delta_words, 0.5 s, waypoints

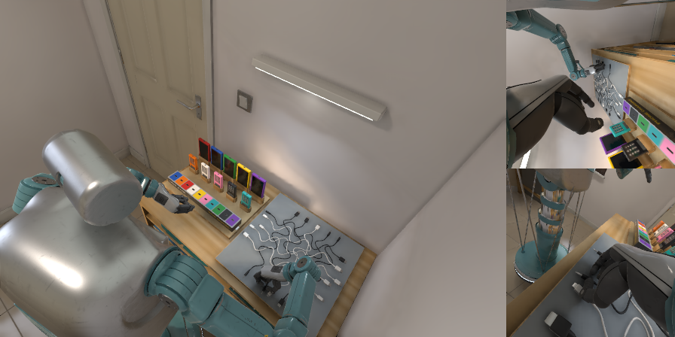R 137 1030 379, -14 97 -21, -84 0 55, 2, tips 18 35 104, 19 60 105, 6 43 73. L -169 819 601, 60 62 51, -65 0 76, 16, tips 15 -25 124, 15 -69 125, 6 -44 74. Base. Camera 1843, 6 71 70, 100 -9 0

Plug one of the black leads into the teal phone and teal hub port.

R left 1 down 6 near 2 tipaway 0 open 12t499491504i498505502m500500501 L right 0 open 1t500500501i500500500m500500500 B500500500
